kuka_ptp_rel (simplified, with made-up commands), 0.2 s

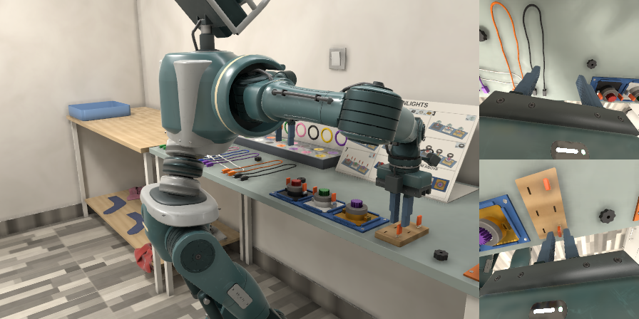R joints 102 86 -119 121 -98 75 -155, 336 -384 59, 0 0 -100, 18 -98 0, 17. L joints 90 54 -91 121 -91 89 -112, 381 198 130, -1 0 -100, 1 -100 0, 70. Torso joints 371. Base. Camera -372 -1037 456, 41 87 -26, 90 -43 -3

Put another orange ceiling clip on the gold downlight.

R: PTP_REL {A1 -0.98, A2 -0.39, A3 -0.49, A4 -0.34, A5 -0.72, A6 -1.31, A7 0.25}
